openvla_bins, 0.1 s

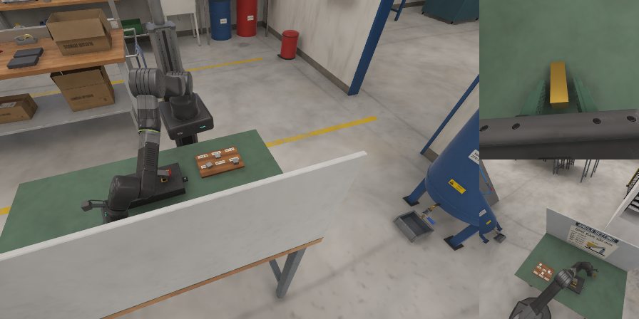R -475 266 851, -48 79 38, -52 -61 59, 40. Base. Camera 816, -1 -69 -72

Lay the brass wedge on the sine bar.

128 128 128 128 128 128 0 128 128 128
